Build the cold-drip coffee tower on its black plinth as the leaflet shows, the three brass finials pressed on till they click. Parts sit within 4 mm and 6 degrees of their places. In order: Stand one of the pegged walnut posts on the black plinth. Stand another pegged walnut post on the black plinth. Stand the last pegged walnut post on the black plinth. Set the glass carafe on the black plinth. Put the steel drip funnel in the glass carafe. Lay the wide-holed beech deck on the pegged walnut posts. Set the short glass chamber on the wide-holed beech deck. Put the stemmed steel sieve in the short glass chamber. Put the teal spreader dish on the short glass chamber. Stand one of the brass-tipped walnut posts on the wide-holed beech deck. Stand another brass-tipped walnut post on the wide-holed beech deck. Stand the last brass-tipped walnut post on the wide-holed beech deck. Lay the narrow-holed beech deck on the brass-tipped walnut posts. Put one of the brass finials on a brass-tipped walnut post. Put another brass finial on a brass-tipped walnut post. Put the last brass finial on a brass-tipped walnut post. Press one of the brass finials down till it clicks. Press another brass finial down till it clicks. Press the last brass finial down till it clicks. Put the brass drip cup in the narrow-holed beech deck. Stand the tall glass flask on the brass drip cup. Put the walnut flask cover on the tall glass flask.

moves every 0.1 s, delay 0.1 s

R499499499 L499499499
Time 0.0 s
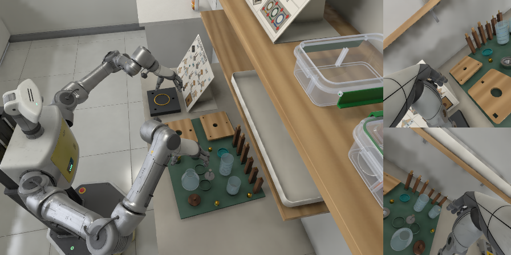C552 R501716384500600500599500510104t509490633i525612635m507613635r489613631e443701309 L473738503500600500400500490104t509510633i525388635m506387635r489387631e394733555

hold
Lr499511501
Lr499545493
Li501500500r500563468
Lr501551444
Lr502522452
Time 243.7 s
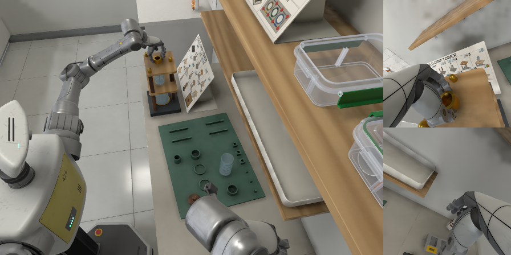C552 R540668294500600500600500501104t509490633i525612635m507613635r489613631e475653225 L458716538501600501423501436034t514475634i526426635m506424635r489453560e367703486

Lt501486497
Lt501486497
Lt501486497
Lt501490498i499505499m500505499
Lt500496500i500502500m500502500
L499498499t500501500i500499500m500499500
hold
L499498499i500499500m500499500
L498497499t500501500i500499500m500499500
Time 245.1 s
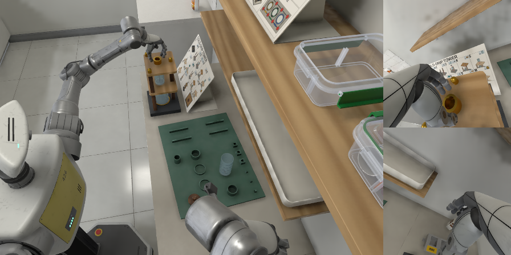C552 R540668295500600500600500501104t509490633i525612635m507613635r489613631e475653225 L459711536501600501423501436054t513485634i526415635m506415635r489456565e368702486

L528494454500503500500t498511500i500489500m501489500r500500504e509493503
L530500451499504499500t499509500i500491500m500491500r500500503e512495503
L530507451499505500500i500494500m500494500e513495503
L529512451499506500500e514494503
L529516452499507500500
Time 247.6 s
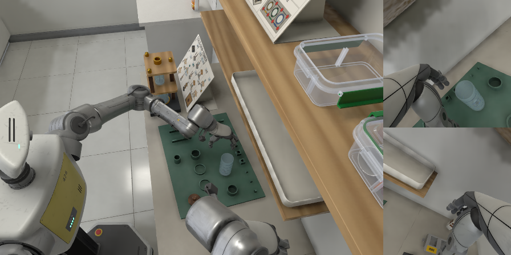C552 R540668294500600500600500501104t509490633i525612635m507613635r489613631e475653225 L540752421500600500400500495083t511498634i526400636m507400635r489456571e441719470

L513509478
L506505489
hold
hold
hold
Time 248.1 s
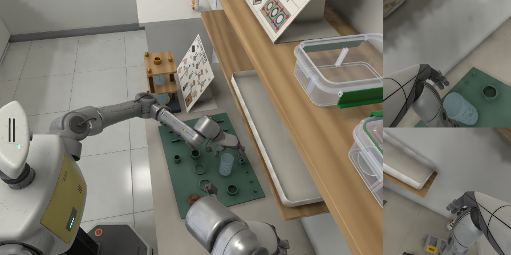C552 R540668294500600500600500501104t509490633i525612635m507613635r489613631e475653225 L546756413500600500400500495083t511498634i526400636m507400635r489456571e449724462

hold
hold
L499506500t500497500i500503500m500504500
L500512500t501494500i500506500m500505500
L500516500t501496500i500504500m500505500
L499516499500501500500t501496500i500504500m500505500
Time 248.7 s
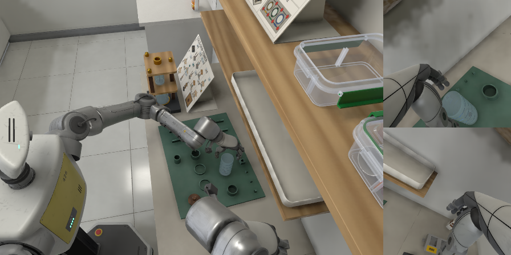C552 R540668294500600500600500501104t509490633i525612635m507613635r489613631e475653225 L546759414500600500400500495077t511496634i526403636m507403635r489456571e448725462

L499515499t501496500i500504500m500505500
L499513500t501496500i500504500
L499507500i500501500
Lt500492500i500504500m500504500r500500499
Lt500499500i500501500m500501500r500500501
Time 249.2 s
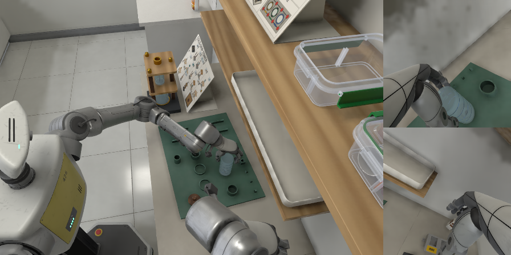C552 R540668294500600500600500501104t509490633i525612635m507613635r489613631e475653225 L546766413500600500400500496065t512490634i526408636m507409635r489456571e446729461

Lm500499500r500500501
Lt500499500i500501500m500502500
Lt501496500i500505500m500505500
hold
Lt501496500i500505500m500505500
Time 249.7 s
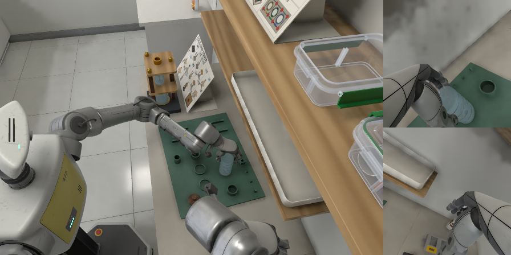C552 R540668294500600500600500501104t509490633i525612635m507613635r489613631e475653225 L546766413500600500400500496056t513485634i526413636m507413635r489456572e446729461

Lt500501500i500505500m500499500
Li500501500m500499500
Lt500493499i500502499m500503499r500500499
Lt501485498i499505499m500508498r500500497
Lt501481498i499508499m500509498
L499494500t501482498r500500497
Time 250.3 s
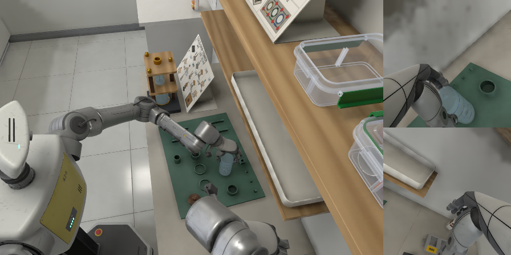C552 R540668294500600500600500501104t509490633i525612635m507613635r489613631e475653225 L546766413500600500400500496053t513485634i526416635m507414635r489456570e446729461

L499489499t501482498i499509499m500510498r500500497
L499484499t501483497r500500497
L499482499t501483497r500500497
L499482500t501482497r500499497
L498484500t501482497r500499497
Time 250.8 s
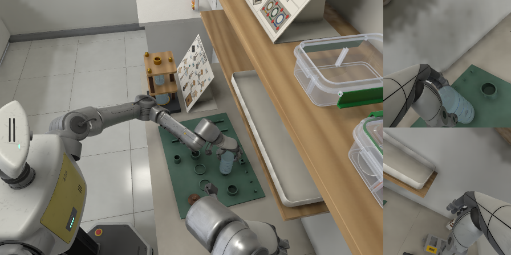C552 R540668294500600500600500501104t509490633i525612635m507613635r489613631e475653225 L546760413500600500400500496052t513484634i526416635m507415635r489456565e448726462

L498490499t501482497r500499497
L499495499t501482497
Lt501482497r500499498
Lt501482497
L498498501t501482497r500499499
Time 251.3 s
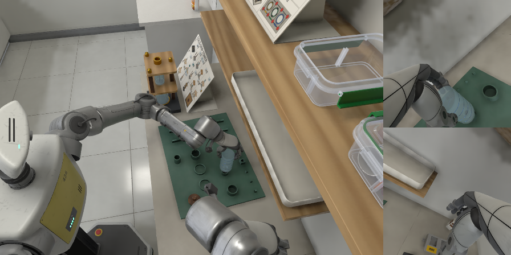C552 R540668294500600500600500501104t509490633i525612635m507613635r489613631e475653225 L546757414500600500400500496052t513484634i526416635m507415635r489454561e448725462

L493493507t501482497e497494507
L488487515t501482497e491489514
L481480525500499500500t501482497
L476475532t501482497
L473473537500498501500t501482497
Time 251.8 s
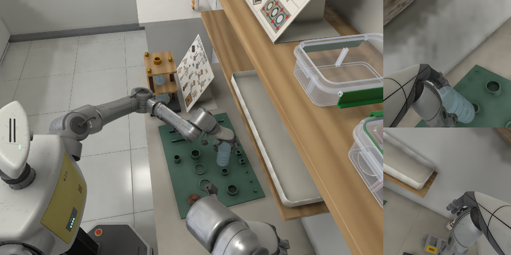C552 R540668294500600500600500501104t509490633i525612635m507613635r489613631e475653225 L541751421500600500400500495052t513484634i526416635m507415635r489454560e444721468

L473471538500497500500t501482497
L473470538500497500500t501482497
L472470539500496501500t501482497
L472470539500495501500t501482497
L472470538500495501500t501482497
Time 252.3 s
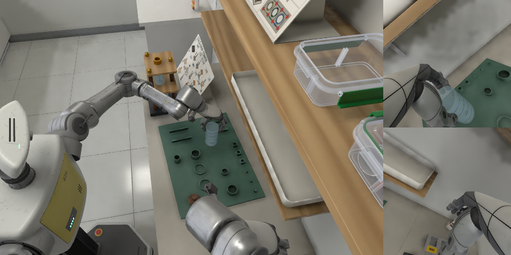C552 R540668294500600500600500501104t509490633i525612635m507613635r489613631e475653225 L527737441500600500401500490052t513484634i526416635m507415635r489454560e427708481

L472469538500495500500t500482497
L472470539500494500500t500482497
L472470538500494500500t500482497
L472470538500493501500t500482497
L472469537500493501500t500482497
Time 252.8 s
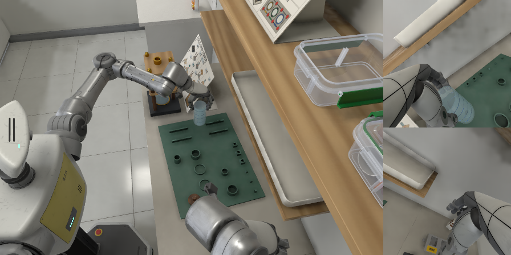C552 R540668295500600500600500501104t509490633i525612635m507613635r489613631e475653225 L512722461501600499402501480052t513484634i526416635m507415635r489454560e407689490

L472470537501493501500t500482497
L472470537501493500500t500482497
L472471538500492500500t500482497
L472471539500492501500t500482497
L472471539501492501500t500482497
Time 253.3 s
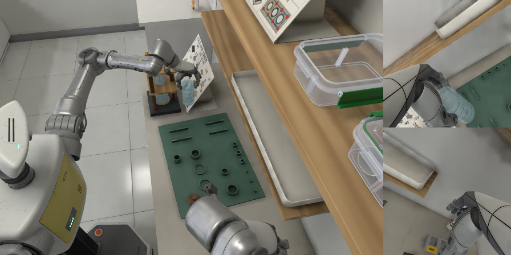C552 R540668294500600500600500501104t509490633i525612635m507613635r489613631e475653225 L498707481501600499406501467052t513484634i526416635m507415635r489454560e391684491

L471471538501492501500t500482497
L471472538500492501500t500482497
L471473539500493501500t500482497
L471474540501493501500t500482497
L471475540501493501500t500482497
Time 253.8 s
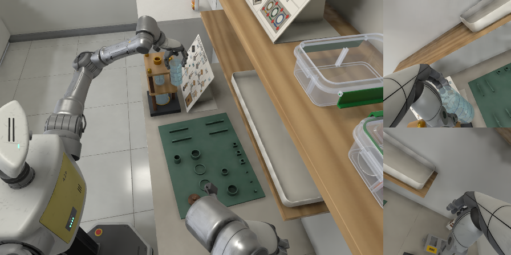C552 R540668294500600500600500501104t509490633i525612635m507613635r489613631e475653225 L484693501501600499410500455052t513484634i526416635m507415635r489454560e385689490

L471475541501493501500t500482497
L470477541501494501500t500482497
L470479542501494501500t500482497
L469481543500495501500t500482497
L470484543500496501500t500482497
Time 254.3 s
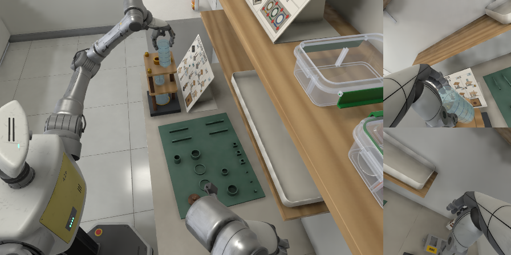C552 R540668295500600500600500501104t509490633i525612635m507613635r489613631e475653225 L469682522500600499416500446052t513484634i526416635m507415635r489454560e383689490

L473491538t500482497
L478498531t500482497
L486506518t500482497e495502499
L494512506501499500500t500482497
L498510500t500482497
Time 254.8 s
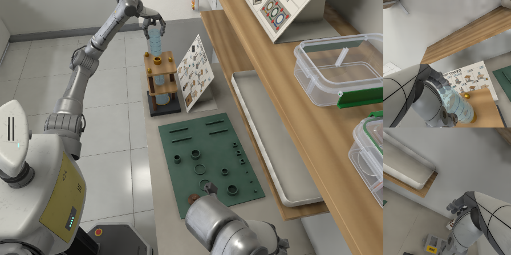C552 R540668295500600500600500501104t509490633i525612635m507613635r489613631e475653225 L458680538500600499417499444052t513484634i526416635m507415635r489454560e382687490

Lt500482497
Lt500482497
Lt500482497
Lt500482497
Lt500482497
L498498498t500482497
Lt500482497
Lt500482497
Lt500482497
Lt500482497
Lt500482497
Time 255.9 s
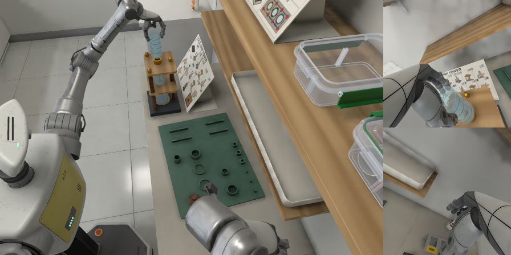C552 R540668295500600500600500501104t509490633i525612635m507613635r489613631e475653224 L458682538500600499417500444052t513484634i526416635m507415635r489454560e381689490

L499500498t500482497
L499503499t500482497
L498504499501500501500t500482497
L498504499t500482497
L499505498500500500500t500482497
L499506498t499482497
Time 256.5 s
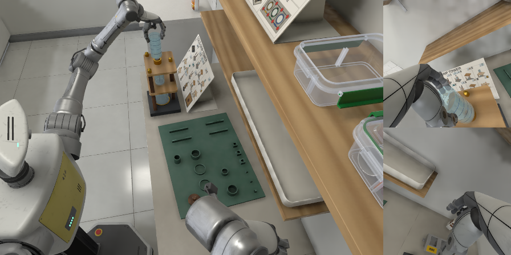C552 R540668295500600500600500501104t509490633i525612635m507613635r489613631e475653224 L458684538499600500417499444052t513484634i526416635m507415635r489454560e381690490

L498507499t499482497
L498508499t499482497
L499507498t499482497
Lt499482497
Lt499482497
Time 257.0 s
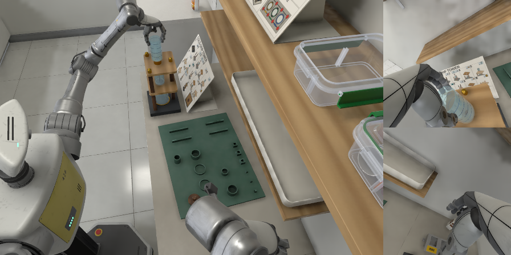C552 R540668295500600500600500501104t509490633i525612635m507613635r489613631e475653224 L458689538499600500417499444052t513484634i526416635m507415635r489454560e379694489

Lt499482497
Lt499482497
Lt500491499i500504499m500505499
Lt500499500i500500501m500501500
L498498499t500501500i500499500m500499500
hold
L499497499t500501500i500499500m500499500
L499496499i500499500m500499500
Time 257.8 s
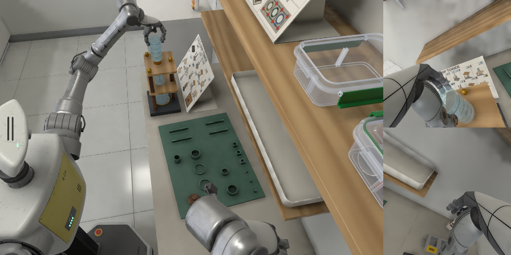C552 R540668295500600500600500501104t509490633i525612635m507613635r489613631e475653224 L458689538499600500417499444056t513486634i526415635m507413635r489454560e380694489

L498490498t499504500i500495500m500495500r500500501
L498482498t499504500i500494500m500495500r500502505
L504476493r500501506
L515477484500501500500r500501506
L523488473500503500500r500501506
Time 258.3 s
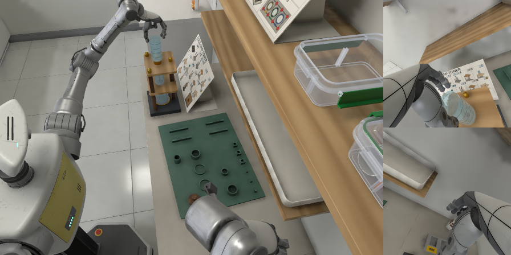C552 R540668295500600500600500501104t509490633i525612635m507613635r489613631e475653224 L460682536499600499417499444065t512490634i526409636m507408635r489455566e381690490

L527504463500505500500
L526519457500507500500r500501503e500507500
L523528456500508499500e496514499
L520532456499509499500
L518532456499510499500
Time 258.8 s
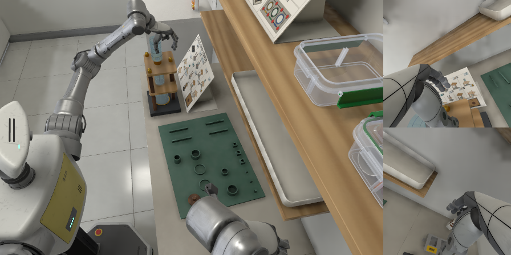C552 R540668295500600500600500501104t509490633i525612635m507613635r489613631e475653225 L475690515499600500411499454066t512491634i526408636m507408635r489457571e383692490

L517533456499510500500
L517533455500511500500
L517532454499511499500
L517531454499510499500
L517530454499510499500
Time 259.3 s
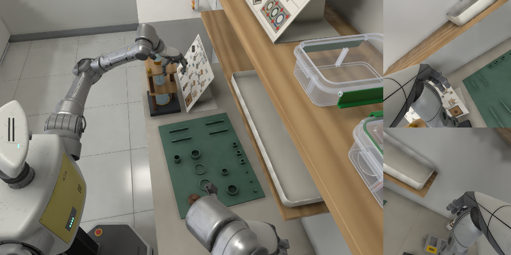C552 R540668294500600500600500501104t509490633i525612635m507613635r489613631e475653225 L485707493499600501404499471066t512491634i526408636m507408635r489457571e383699489

L516530453499510499500
L515530452499510499500
L515530451499510499500e511502500
L514529452499509499500e514501500
L513529451499509499500e518504499
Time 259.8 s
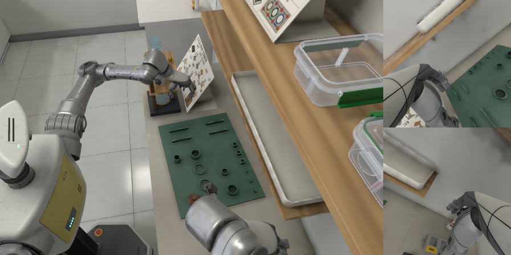C552 R540668295500600500600500501104t509490633i525612635m507613635r489613631e475653225 L493722471499600500401499487066t512491634i526408636m507408635r489457571e387701489

L513528451499509499500e521509498
L512528451500509499500e524512497
L511529451500508499500e526518495
L510530450499508499500e528524492
L509529449499508499500e529529489
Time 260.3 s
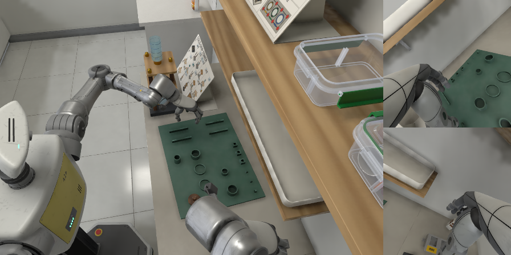C552 R540668294500600500600500501104t509490633i525612635m507613635r489613631e476653225 L500737447499600501400499501066t512491634i526408636m507408635r489457571e397705488

L507530450499507500500e530533486
L506530450499507500500
L505530450499507499500
L504530451500506499500
L503531451500506499500
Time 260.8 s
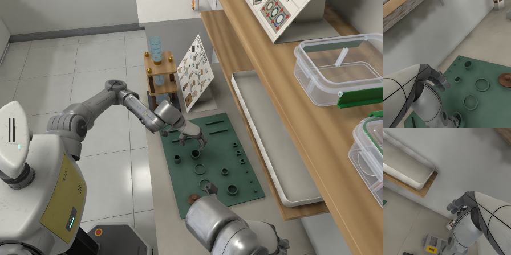C552 R540668294500600500600500501104t509490633i525612635m507613635r489613631e475653225 L505755419500600500401499515066t512491634i526408636m507408635r489457571e414725479

L502531452499505500500
L501531452499505500500
L500532452500504500500
L500532452500503499500
L500531453500503499500
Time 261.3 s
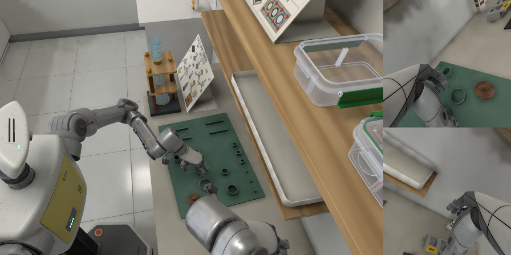C552 R540668294500600500600500501104t509490633i525612635m507613635r489613631e475653225 L506770397499600500402499522066t512491634i526408636m507408635r489457571e423740467

L500528455
L500523462
L499517471499501500500
L499510483
L499504493
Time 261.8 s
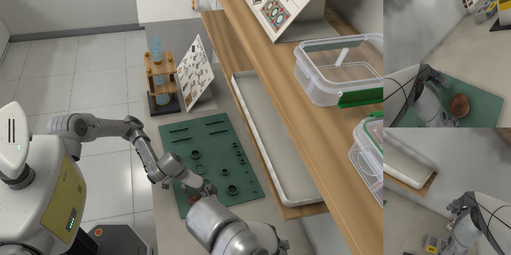C552 R540668294500600500600500501104t509490633i525612635m507613635r489613631e475653225 L507782377500600500403500524066t512491634i526408636m507408635r489457571e428753451

hold
hold
hold
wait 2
L500500501
L500500502
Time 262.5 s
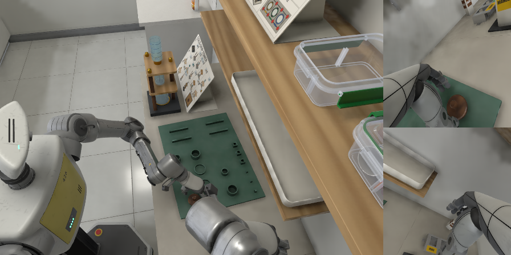C552 R540668294500600500600500501104t509490633i525612635m507613635r489613631e475653225 L507783376500600500403500525066t512491634i526408636m507408635r489457571e428754450

hold
hold
hold
L499501499t501497500i500503500m500503500
L499503499t501493500i500507500m500507500
L499504499t502490500i500510500m500510500
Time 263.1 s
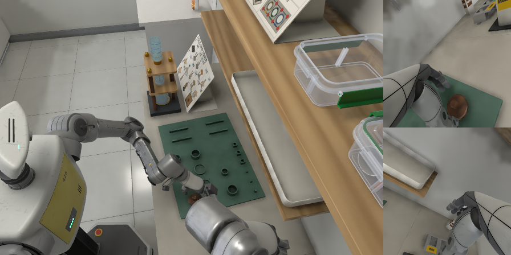C552 R540668294500600500600500501104t509490633i525612635m507613635r489613631e475653225 L507784377500600500403500525063t512489634i526410636m507410635r489457571e428754450

L499504500t502489500i500510500m500511500
L499504500t502490500i500510500m500511500
L499505500t501491500i500511500m500510500
L499505500t501491500i500506500m500505500
L499504500t500498500i499505500m500505500
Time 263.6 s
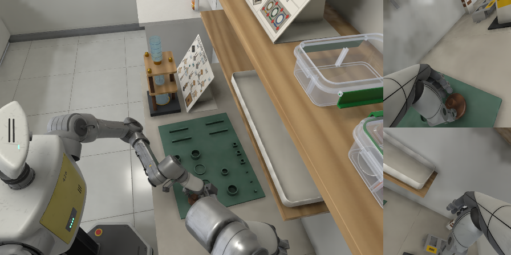C552 R540668294500600500600500501104t509490633i525612635m507613635r489613631e475653225 L508786377500600500403500525030t515473634i526427636m507427635r489457571e427755449

L499504500t500497500
L499504500t500499500m500501500
L499504500t500493499i500504499m500502499r500500498
L499504501t500498500i500501500m500501500r500499500
L499503501t500498500i500501500m500502500
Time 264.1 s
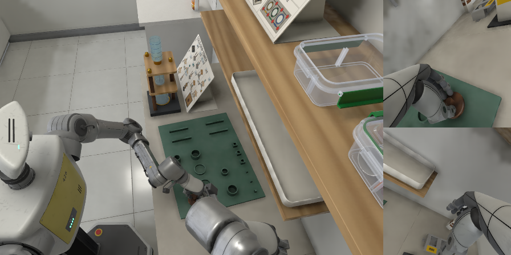C552 R540668294500600500600500501104t509490633i525612635m507613635r489613631e475653225 L508789377500600500403500525020t516467634i525432635m507431635r489457570e426756449

Lt500501500i500499500m500500501r500500501
Lt500501500
Lm500499500
Lt500500501i500501500m500502499
Lt501496500i500504500m500506499
Lt501495500i500504500m500505500
Lt501495500i500505500m500504500
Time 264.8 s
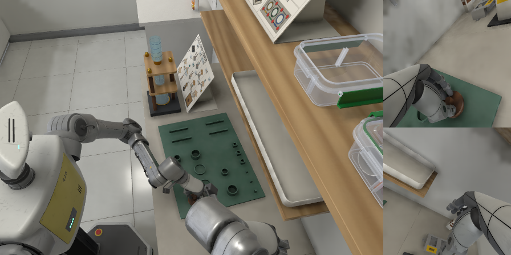C552 R540668294500600500600500501104t509490633i525612635m507613635r489613631e475653225 L508789377500600500403500524018t516467634i525433635m507433635r489456571e426756449

Lt500501500i500505500m500499500
Lt500501500i500505500m500499500
Lt500496499i500501499m500502499
Lt501490498i500501499m500504499r500500498
L499498500t501490498r500500497
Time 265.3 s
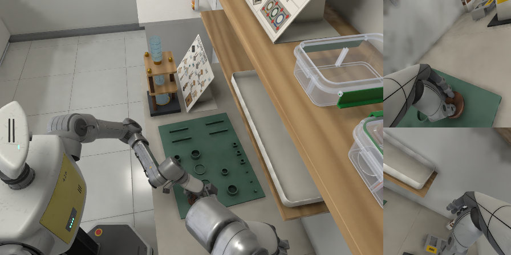C552 R540668294500600500600500501104t509490633i525612635m507613635r489613631e475653225 L508789377500600500403500525013t516466635i526438636m507435635r489456571e426756449

L499493500t501492498i499503499m500504499r500500497
L499486500t501492498i499504499r500500497
L499482500t501493498m499505498r500500497
L499481499t501492498r500500497
L499487500t501492498r500500497
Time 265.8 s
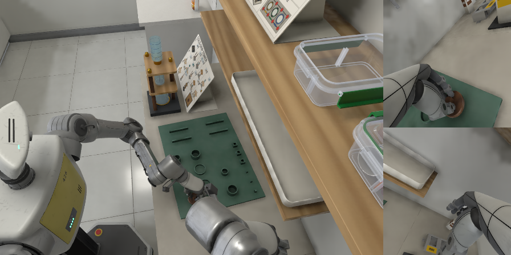C552 R540668294500600500600500501104t509490633i525612635m507613635r489613631e475653225 L508784377500600500403500524011t516463634i526437636m507436635r489456566e428754449

Lt501492497r500499497
Lt501491497i499504498r500499497
Lt501491497m500505498
L499498501t500491498r500499498
L498492508t500491498i499505499
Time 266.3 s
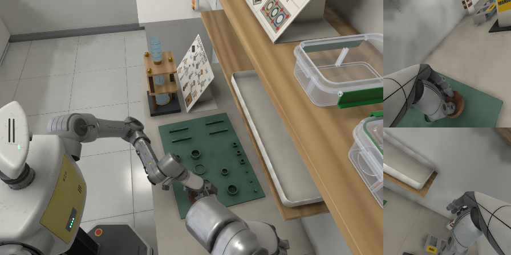C552 R540668294500600500600500501104t509490633i525612635m507613635r489613631e475653225 L508782377500600500403500525010t516463634i526437635m506436635r489455562e429754450

L498484518t500491498r500498499
L498476530500499499500t500491497e497480524
L497469538500498499500t500490497i499505498m500506498
L496466543500498500500t500490497
L496465546500497500500t500489497m500506497
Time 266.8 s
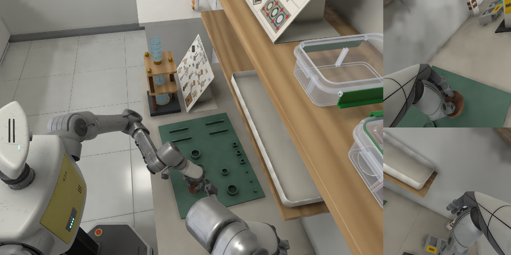C552 R540668294500600500600500501104t509490633i525612635m507613635r489613631e475653225 L507771390501600500403501523010t516463634i526437635m507436635r489453560e425744463

L496466547501496500500t500489497
L496466547501496500500t500490496
L495467547500495500500t500489497
L494467547500495500500t500489497
L492468547500494500500t500489497
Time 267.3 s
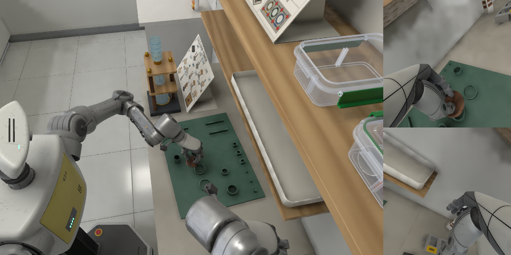C552 R540668294500600500600500501104t509490633i525612635m507613635r489613631e475653225 L505756412501600500401501517010t516463634i526437635m507436635r489453560e417730475

L492468547501494500500t500489497
L491468547501494500500t500489497
L490467547501493500500t500489497
L489467546500493500500t500489497
L488467546501492499500t500489497
